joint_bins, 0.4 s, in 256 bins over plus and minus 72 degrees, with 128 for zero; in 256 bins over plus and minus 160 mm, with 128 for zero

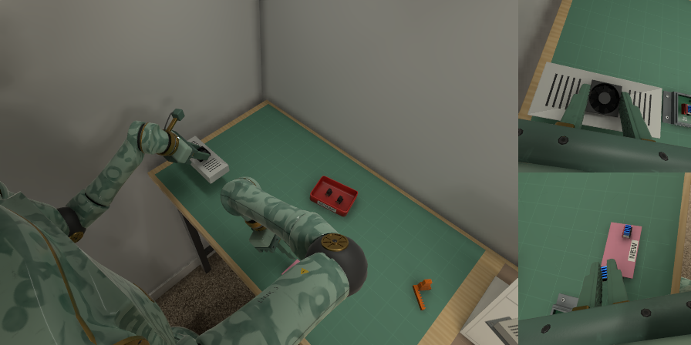R joints 82 16 -111 92 109 -129 24, 443 -173 78, 13 -60 -79, -97 -23 1, 9. L joints 16 10 -7 110 164 95 -27, 530 225 105, 65 -12 -75, -16 -99 1, 39. Torso joints 414. Base. Camera 126 -344 832, 48 40 -78, 61 -79 -3

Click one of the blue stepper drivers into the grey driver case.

120 121 138 127 94 135 84 0 128 128 128 128 128 128 128 67 128 128 128 128
